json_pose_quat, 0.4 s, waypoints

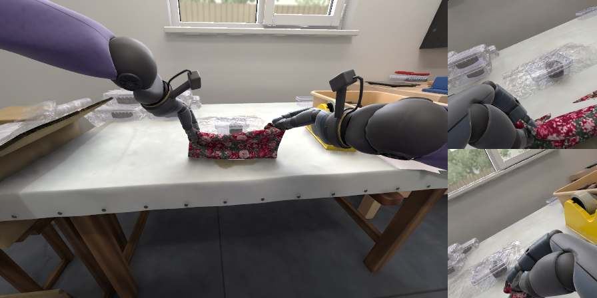R 609 -172 862, 55 73 -40, 80 -61 -1, 0, tips 18 39 106, 26 42 107, 7 42 107. L 648 28 827, 2 -34 -94, -100 -3 -1, 0, tips 16 -35 105, 26 -41 107, 7 -41 107. Head -6 27. Camera 263 -10 989, 88 -9 -46, -10 -100 0
{"right": {"position": [0.609, -0.172, 0.862], "rotation": [0.246, -0.749, -0.370, -0.492], "gripper": 0.000, "thumb": [0.018, 0.039, 0.106], "index": [0.026, 0.042, 0.107], "middle": [0.007, 0.042, 0.107]}, "left": {"position": [0.648, 0.028, 0.827], "rotation": [0.118, 0.708, -0.685, 0.127], "gripper": 0.000, "thumb": [0.016, -0.035, 0.105], "index": [0.026, -0.041, 0.107], "middle": [0.007, -0.041, 0.107]}, "head": [-0.098, 0.480]}

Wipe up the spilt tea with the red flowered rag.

{"right": {"position": [0.573, -0.172, 0.825], "rotation": [0.237, -0.763, -0.375, -0.471], "thumb": [0.022, 0.072, 0.086], "index": [0.026, 0.019, 0.091], "middle": [0.007, 0.028, 0.099]}, "left": {"position": [0.621, 0.027, 0.805], "rotation": [0.133, 0.706, -0.682, 0.138], "thumb": [0.021, -0.067, 0.086], "index": [0.026, -0.018, 0.091], "middle": [0.007, -0.027, 0.099]}}
